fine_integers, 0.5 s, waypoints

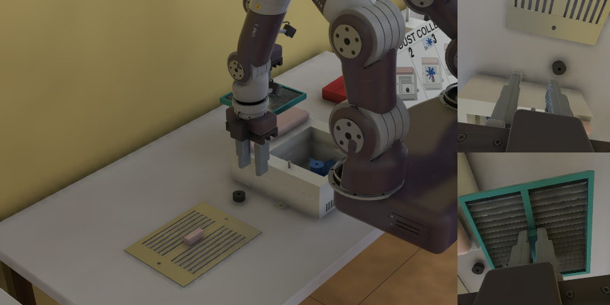R 551 -96 114, 1 2 -100, 100 1 1, 11. L 338 172 117, 0 -2 -100, 100 0 0, 36. Base. Camera -544 1143 924, 60 -62 -51, -73 -68 -4
55064,-9635,11382,-22118,-22268,-319,1085,33814,17242,11708,22119,22072,-178,3558,0,0,0

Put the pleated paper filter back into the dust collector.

47473,-2007,16346,-22250,-22256,-156,0,35860,30382,8361,22234,22151,59,3558,34,-49,-2
